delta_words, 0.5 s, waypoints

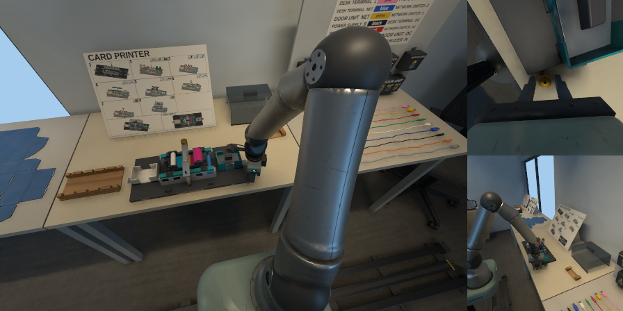R 73 657 445, 0 100 0, 7 0 100, 40. Base. Head -11 50. Camera 671, 0 77 64, 100 0 0

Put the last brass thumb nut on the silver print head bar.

R up 4 tipaway 0 close 40 B500500500
